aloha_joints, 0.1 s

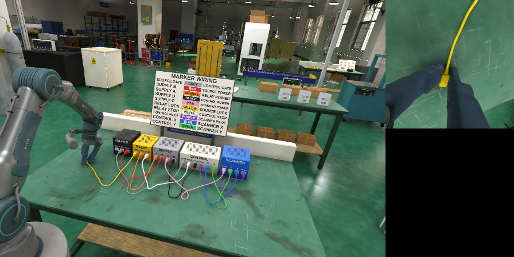R joints 5 34 99 11 60 -61, 541 -4 813, -21 19 -96, -73 62 28, 14. Torso joints 44. Base. Camera -406 -516 1481, 91 -3 -41, 0 -100 8
[0.089, 0.602, 1.726, 0.193, 1.047, -1.067, 0.15, 0.044, 0.000, 0.000, 0.000]

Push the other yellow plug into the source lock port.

[0.088, 0.586, 1.720, 0.191, 1.069, -1.062, 0.00, 0.044, 0.000, 0.000, 0.000]
